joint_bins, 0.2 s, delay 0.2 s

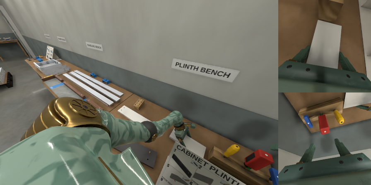R joints 44 -10 1 92 42 -127 33, 600 -159 310, 52 13 -85, -25 97 0, 66. L joints 41 -3 8 34 56 -84 110, 546 112 18, 12 -60 -79, -98 -20 0, 90. Torso joints 461. Base. Head 52 37. Camera 85 69 693, 49 63 -60, 79 -61 0

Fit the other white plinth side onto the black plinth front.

128 128 128 128 128 128 128 152 123 126 129 148 131 111 142 184 128 128 128 128 128 128
